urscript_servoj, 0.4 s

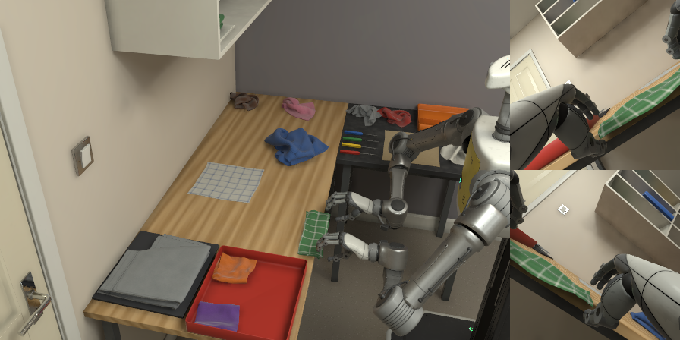R joints 37 44 -95 113 -54 -90 114, 534 -124 20, 78 1 -62, 62 0 78, 48, tips 13 19 134, 25 83 135, 7 83 135, -11 84 131. L joints 37 40 -95 111 -54 -93 111, 532 102 21, 78 1 -62, -62 -1 -78, 48, tips 13 -19 134, 24 -83 135, 6 -83 136, -11 -84 132. Torso joints 679. Base. Camera 428 1484 1195, 21 -82 -53, -97 -25 0
servoj([0.6425, 0.7680, -1.6641, 1.9647, -0.9450, -1.5793, 1.9832]) # right
rq_move(137) # right
set_thumb([0.013, 0.019, 0.134]) # right
set_index([0.025, 0.083, 0.135]) # right
set_middle([0.007, 0.083, 0.135]) # right
set_ring([-0.011, 0.084, 0.131]) # right
servoj([0.6386, 0.6972, -1.6533, 1.9432, -0.9391, -1.6201, 1.9386]) # left
rq_move(136) # left
set_thumb([0.013, -0.019, 0.134]) # left
set_index([0.024, -0.083, 0.135]) # left
set_middle([0.006, -0.083, 0.136]) # left
set_ring([-0.011, -0.084, 0.132]) # left
set_torso([0.679])
set_base([0.000, 0.000, 0.0000])

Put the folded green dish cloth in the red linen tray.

servoj([0.6162, 0.7100, -1.6853, 1.7655, -1.1245, -1.6114, 2.1125]) # right
rq_move(136) # right
set_thumb([0.013, 0.019, 0.133]) # right
servoj([0.6272, 0.6445, -1.6972, 1.7463, -1.1050, -1.6577, 2.0769]) # left
set_thumb([0.013, -0.018, 0.134]) # left
set_base([0.000, 0.000, 0.0002])
